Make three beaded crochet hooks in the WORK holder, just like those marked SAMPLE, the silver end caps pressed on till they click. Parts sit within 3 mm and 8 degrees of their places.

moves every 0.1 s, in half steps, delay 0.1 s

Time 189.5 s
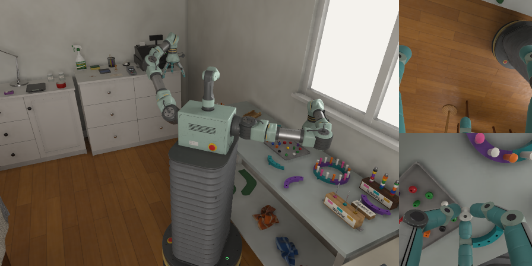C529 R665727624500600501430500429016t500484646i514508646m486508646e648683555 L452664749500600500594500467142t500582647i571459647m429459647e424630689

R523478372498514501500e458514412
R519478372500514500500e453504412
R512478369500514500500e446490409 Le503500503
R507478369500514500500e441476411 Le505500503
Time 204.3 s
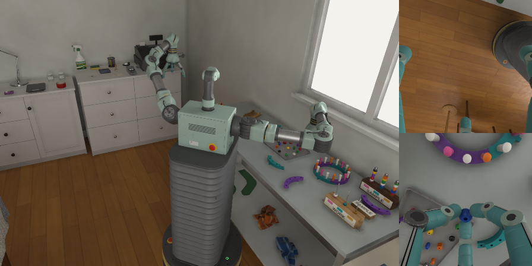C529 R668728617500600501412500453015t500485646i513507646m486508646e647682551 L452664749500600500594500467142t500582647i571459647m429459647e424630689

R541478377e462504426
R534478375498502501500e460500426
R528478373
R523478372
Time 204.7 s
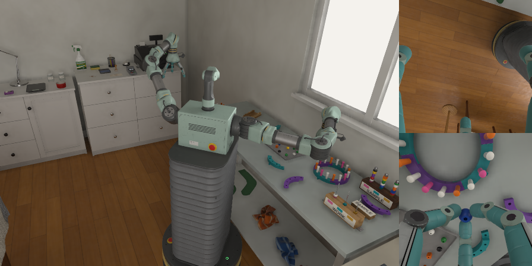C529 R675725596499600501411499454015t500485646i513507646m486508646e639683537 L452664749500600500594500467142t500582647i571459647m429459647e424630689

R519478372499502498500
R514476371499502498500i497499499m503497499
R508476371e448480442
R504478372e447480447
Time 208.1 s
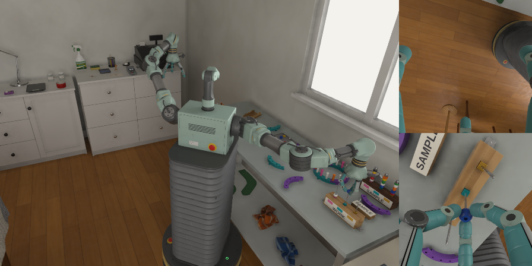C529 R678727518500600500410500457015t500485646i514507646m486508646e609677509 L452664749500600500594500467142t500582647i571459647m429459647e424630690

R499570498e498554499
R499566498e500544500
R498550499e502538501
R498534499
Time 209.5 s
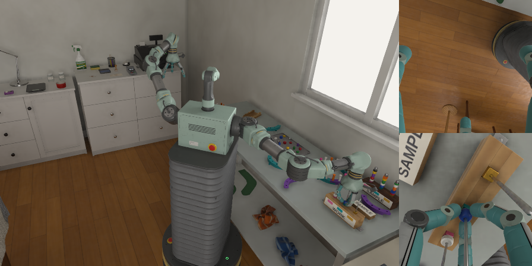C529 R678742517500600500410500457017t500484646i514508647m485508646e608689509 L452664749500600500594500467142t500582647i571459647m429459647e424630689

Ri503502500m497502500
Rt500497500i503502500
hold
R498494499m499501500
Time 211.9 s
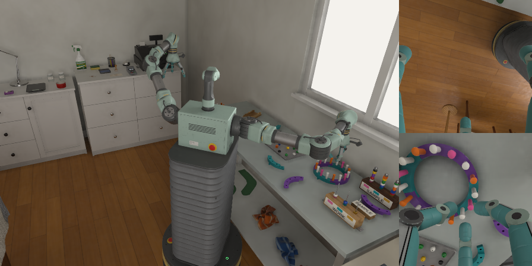C529 R688724588500600500409500459027t500479646i519511647m482510646e639680537 L453664749500600500594500467142t500582647i571459647m429459647e424630689

R490514628
R485516627
R479516627
R476516626500502500500
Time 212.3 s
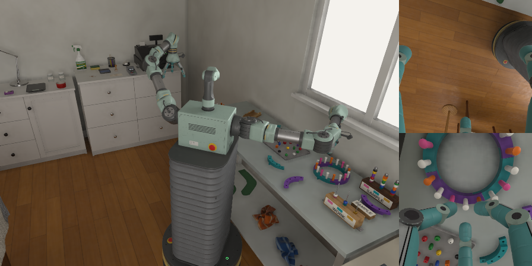C529 R686727611500600500409500459027t500479646i519511647m482510646e647681552 L452664749500600500594500467142t500582647i571459647m429459647e424630689

R469516624
R463518623
R456518621
R449516619e515504596 Le505502503
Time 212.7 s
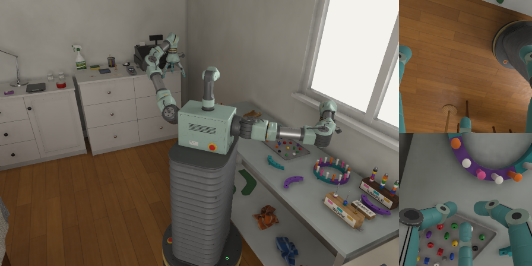C529 R681731633500600499408500460027t500479646i519511647m482510646e652682568 L452664749500600500594500467142t500582647i571459647m429459647e424630689

R445516618
R442516617
R442518615502502499500
R441522613
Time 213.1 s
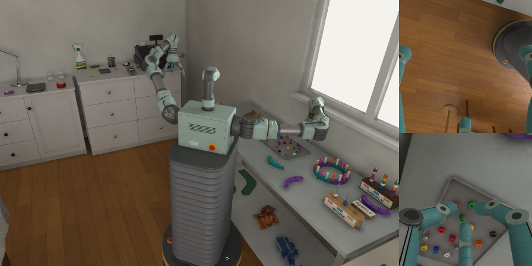C529 R672734655500600499408500460027t500479646i519511647m482510646e655683585 L452664749500600500594500467142t500582647i571459647m429459647e424630689

R441528611
R442536609
R447548597
R457558581
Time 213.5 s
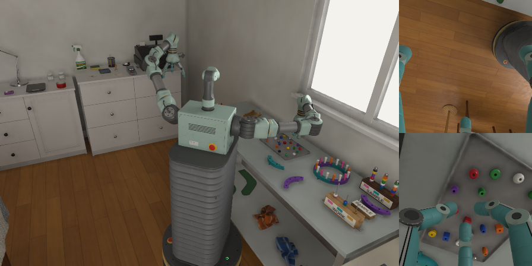C529 R662740675500600500408500460027t500479646i519511647m482510646e653686602 L452664749500600500594500467142t500582647i571459647m429459647e424630689

R470556553
R483546528
R494526508
R498510501
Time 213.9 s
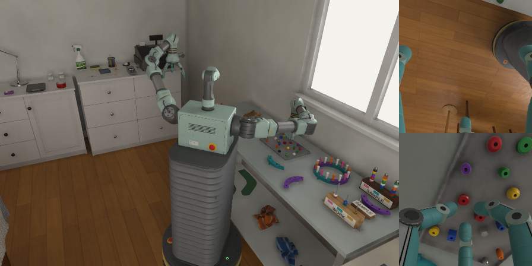C529 R657750684500600499408500461027t500479646i519511647m482510646e651691613 L452664749500600500594500467142t500582647i571459647m429459647e424630689

hold
hold
hold
R502508499
R506520498
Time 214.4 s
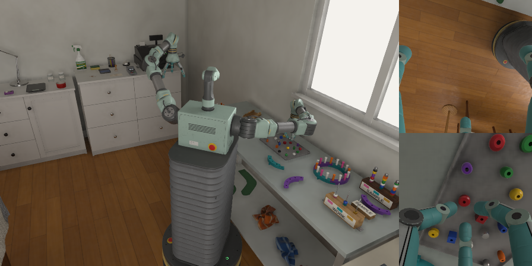C529 R657751684500600500408500461027t500479646i519511647m482510646e651692614 L452664749500600500594500467142t500582647i571459647m429459647e424630689

R506532498
R503536497
R499532498
R499522498
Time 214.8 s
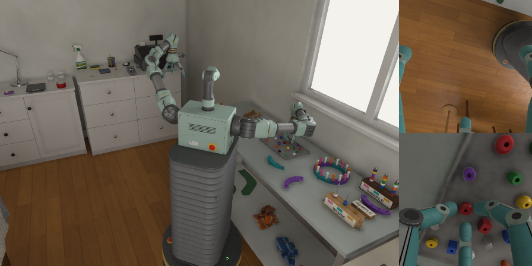C529 R658757684500600500408500461027t500479646i519511647m482510646e650694614 L452664749500600500594500467142t500582647i571459647m429459647e424630689

R498512499
hold
hold
hold
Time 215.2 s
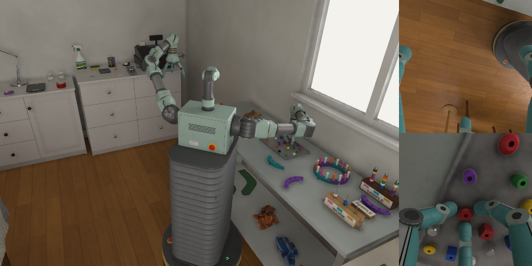C529 R658759684500600500408500461026t500479646i519510646m482510646e650696614 L452664749500600500594500467142t500582647i571459647m429459647e424630689

hold
Rt500504500i496498500m504498500
hold
Rt500504500
Rt500504500i496498500m504498500
Rt500504500i496498500
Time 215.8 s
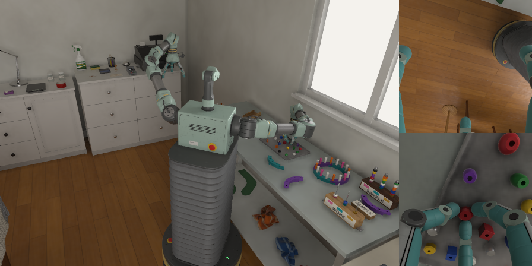C529 R658759684500600500408500461019t500483646i516509646m485509646e650696614 L452664749500600500594500467142t500582647i571459647m429459647e424630689

Rt500500501i499499500m501499500
Rt500502499i496498498m503498498
Rm504498498
R499490496
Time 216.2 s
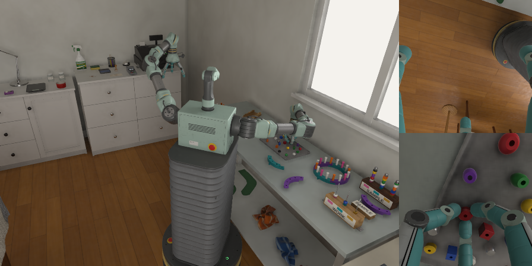C529 R658759684500600500408500461016t500484647i514508646m486508646e650696614 L452664749500600500594500467142t500582647i571459647m429459647e424630689

R499474496
R502446491
R507418481
R519406457499504498500
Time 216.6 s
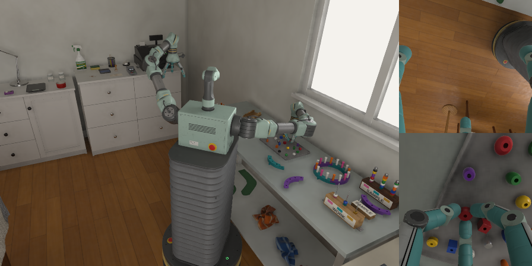C529 R659754684500600500408500460016t500484646i514508646m486508646e650694613 L452664749500600500594500467142t500582647i571459647m429459647e424630689

R532410430500510500500
R543428406500516500500
R550444392500522500500
R552458387500524500500
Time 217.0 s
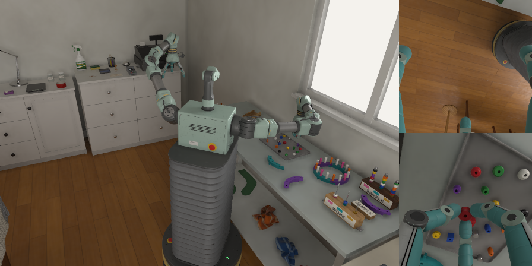C529 R666738669501600500405501468016t500484646i514508646m486508646e654685599 L452664749500600500594500467142t500582647i571459647m429459647e424630689

R554468384500524500500
R554474384500524500500
R555476382500522500500
R553476382500522500500
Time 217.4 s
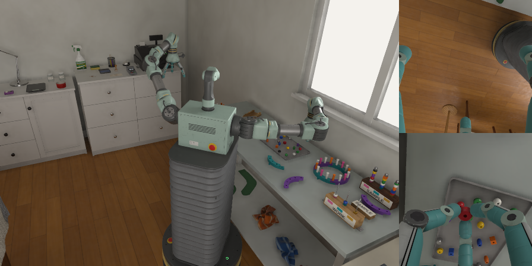C529 R674734651501600500402501481016t500484646i514508646m486508646e655684586 L452664749500600500594500467142t500582647i571459647m429459647e424630689

R550476379498522501500
R546478378498522501500
R541478377500522500500
R536478375500522500500
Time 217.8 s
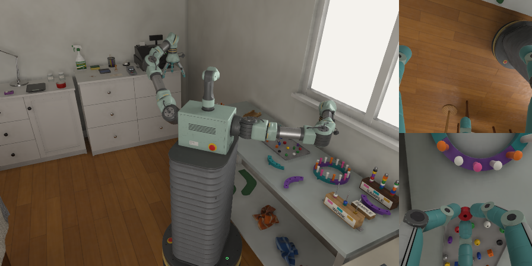C529 R684730627500600500400500496016t500484646i514508646m486508646e652682565 L452664749500600500594500467142t500582647i571459647m429459647e424630689

R532478374500520500500
R525478372498520501500
R521478371500520500500
R514478371499522498500e465496425
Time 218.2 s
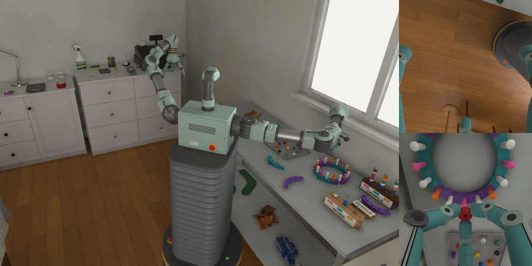C529 R689727608500600500400500507016t500484646i514508646m486508646e648681554 L452664749500600500594500467142t500582647i571459647m429459647e424630689

R510478370499522498500e465502429
R506478371498520501500
R502480370498520501500
R497480370500520500500
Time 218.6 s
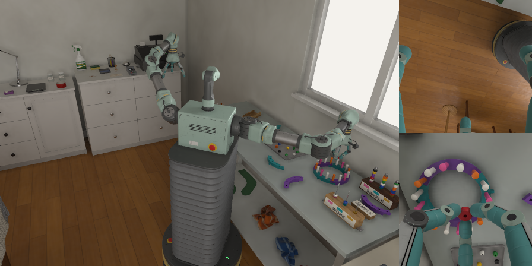C529 R692723582500600500402500521016t500484646i514508646m486508646e639680538 L452664749500600500594500467142t500582647i571459647m429459647e424630689

R493480369500520500500
R491478369500518500500e449488440
R487478370500518500500e448488444
R483480372500518500500e452490449
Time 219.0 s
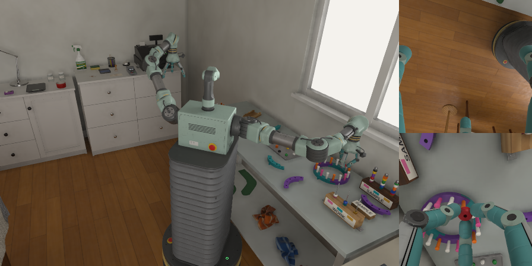C529 R691720559500600500405500533016t500484646i514508646m486508646e630678526 L452664749500600500594500467142t500582647i571459647m429459647e424630689

R483482370498520501500
R481480370498520501500
R481480370498520499500t500503499i498498499m503498499
R481482370499520498500
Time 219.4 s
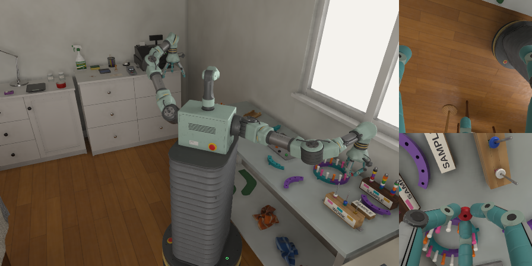C529 R688717536500600500410500544016t500484646i514508646m486508646e622674518 L452664749500600500594500467142t500582647i571459647m429459647e424629690

R481484370500522500500e466486477
R481490372500522500500
R484496380500518500500
R485502398498512501500
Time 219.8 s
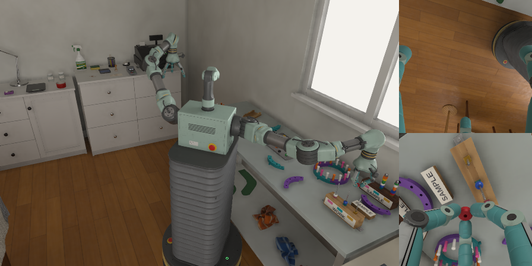C529 R685716516500600500416500554016t500484647i514508646m486508647e617672515 L452664749500600500594500467142t500582647i571459647m429459647e424630690

R487512429
R492514459
R494508481499502498500
hold
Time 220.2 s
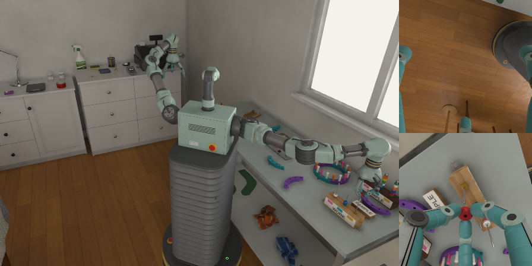C529 R684718504500600500418500557016t500484647i514508646m486508647e616672514 L452664749500600500594500467142t500582647i571459647m429459647e424630690

hold
hold
R499508498500498500500
R501518496
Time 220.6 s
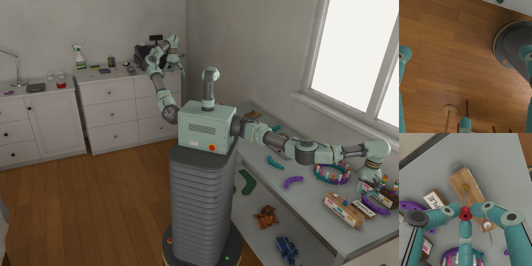C529 R684718504501600500418501558016t500484647i514508646m486508647e615672514 L452664749500600500594500467142t500582647i571459647m429459647e424630690

R501522498
R500518500
R499514502
R497512503
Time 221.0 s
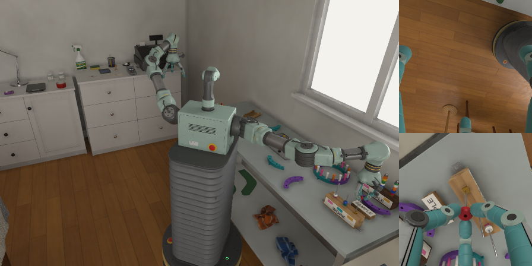C529 R684722504500600500418500557016t500484647i514508646m486508647e615675514 L453664749500600500594500467142t500582647i571459647m429459647e424630690

R497508503
R498504501
hold
hold
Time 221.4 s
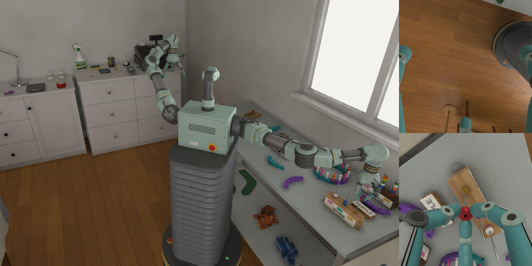C529 R684724504500600500418500557016t500484647i514508646m486508647e615676513 L452664749500600500594500467142t500582647i571459647m429459647e424630690

hold
R498510499
R498526499e499526498
R498548499e499540496
R498564499e499552498
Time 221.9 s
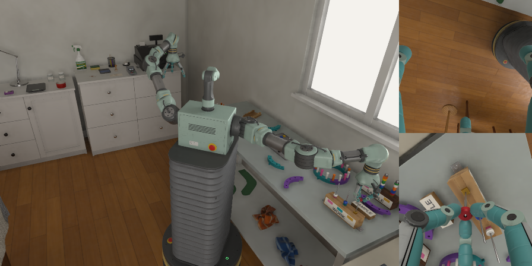C529 R684726504500600500418500557016t500484647i514508646m486508647e615677513 L452664749500600500594500467142t500582647i571459647m429459647e424630690

R497568497
R497566497
R498550499
R498534499
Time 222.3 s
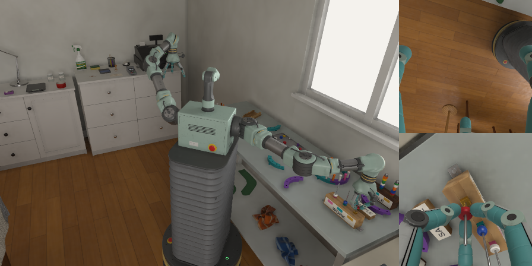C529 R684739504500600500418500557016t500484647i514508646m486508647e615688513 L453664749500600500594500467142t500582647i571459647m429459647e425630689

R498518499
R498506499
hold
hold
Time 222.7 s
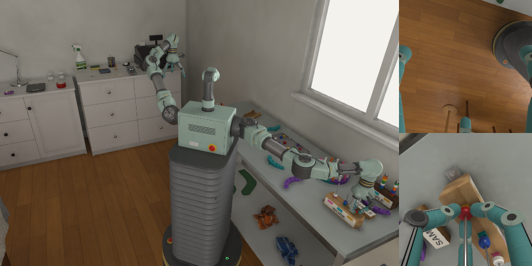C529 R684743504500600500418500557016t500484647i514508646m486508646e615689513 L452664749500600500594500467142t500582647i571459647m429459647e425630689

Rt500501499i499500499m502499499
Rt500501500i499500500m500500501
Rt500498500i501501500m499501500
Rt500497500i502501500m497501500
Rt500496500i504502500m496502500
Rt500496500m496502500
hold
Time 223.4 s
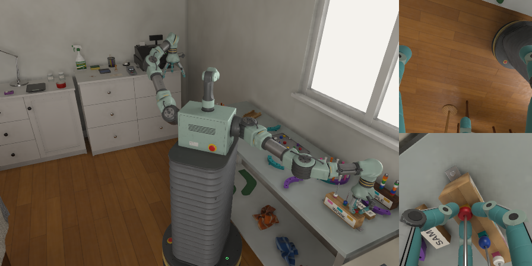C529 R684743504500600500418500557022t500481647i516509646m484509647e615689513 L452664749500600500594500467142t500582647i571459647m429459647e425630689

hold
R498486499
R498470499
R498442499
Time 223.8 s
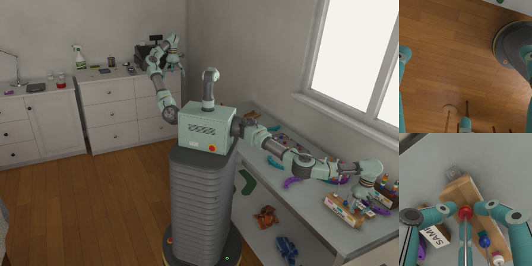C529 R684741504500600500418500557027t500478647i519510647m481511647e615688513 L452664749500600500594500467142t500582647i571459647m429459647e425630689

R498412499
R498392509e510432505
R503386524e510430512
R509406554500496500500e517444516
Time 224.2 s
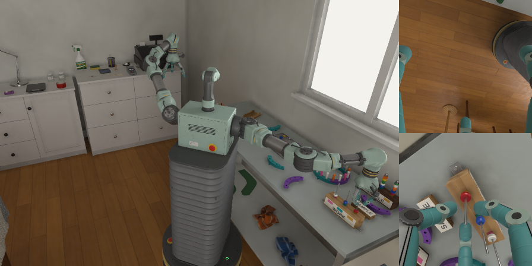C529 R685724505501600500418501557027t500478647i519510647m481511647e616677514 L452664749500600500594500467142t500582647i571459647m429459647e424630689

R515442587502490501500e520468519
R521474615502484501500e525492522
R522496627500482500500e534508525
R523506629500480500500e536514529
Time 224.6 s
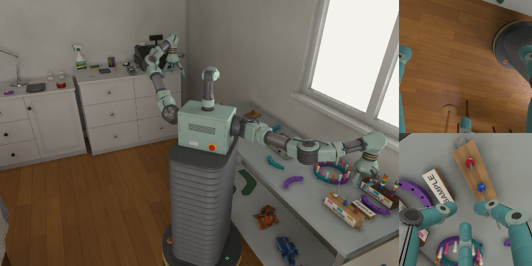C529 R687717521500600500414500552027t500478647i519510647m481511647e618673516 L452664749500600500594500467142t500582647i571459647m429459647e424630690

R523510629500482500500e542518536
R523512629502482499500
R523514629502484499500
R521514629502484499500
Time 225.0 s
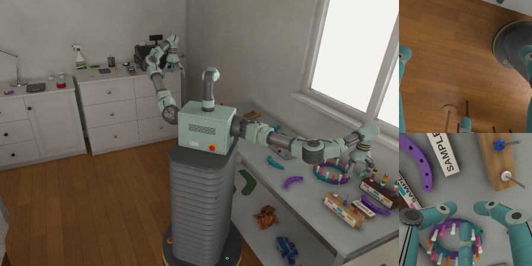C529 R692720544500600500409500542027t500478647i519510647m481511647e626676522 L452664749500600500594500467142t500582647i571459647m429459647e425630689

R519516630500482500500e555518559
R515516629500482500500
R511516630500482500500
R505516630502482499500
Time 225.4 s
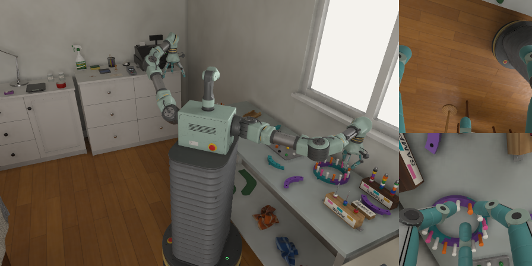C529 R696723567500600500405500532027t500478647i519510647m481511647e635678532 L453664749500600500594500467142t500582647i571459647m429459647e424630689

R499516632502482499500
R492516629502482499500
R486516629500480500500e542514573
R481516628500480500500
